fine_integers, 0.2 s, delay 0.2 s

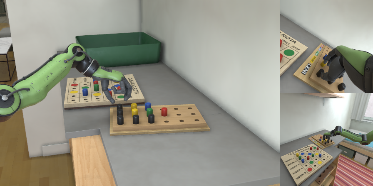R 545 -432 876, 17 -15 -97, 72 -65 23, 31, tips 15 24 124, 24 70 125, 6 70 125, -10 40 66. Base. Camera -211 -1211 1299, 70 63 -35, 66 -75 -1
54483,-43169,87592,26781,11894,1393,3142,1505,2370,12446,2387,7030,12502,620,6993,12493,-992,4004,6572,0,0,0

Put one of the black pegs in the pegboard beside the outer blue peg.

54479,-43317,86472,26698,12089,1390,2993,1512,2614,12447,2389,6883,12501,619,6797,12492,-994,4034,6501,4,0,1
